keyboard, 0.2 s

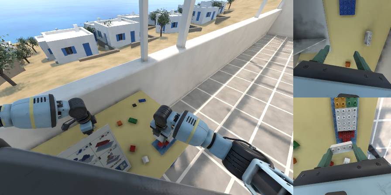R 76 614 312, 0 100 1, 78 0 -63, 62. L -312 581 327, 1 100 1, -43 0 90, 77. Base. Head 10 44. Camera 717, 0 69 72, 100 0 0

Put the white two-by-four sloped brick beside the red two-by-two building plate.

R> d20 f9 w6 e6 x10 L> a28 f19 s15 q3
